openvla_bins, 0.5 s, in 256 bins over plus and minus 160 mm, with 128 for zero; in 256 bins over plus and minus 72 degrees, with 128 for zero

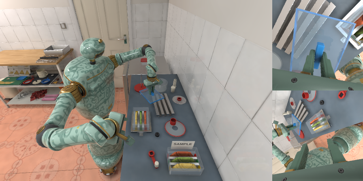R -56 155 606, 27 16 95, -24 97 -10, 46. L 118 15 1062, 4 80 60, -88 31 -35, 15. Base. Camera 790, -4 -80 -59

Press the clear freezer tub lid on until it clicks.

128 128 128 128 128 128 107 84 196 50 129 155 148 1 128 128 128
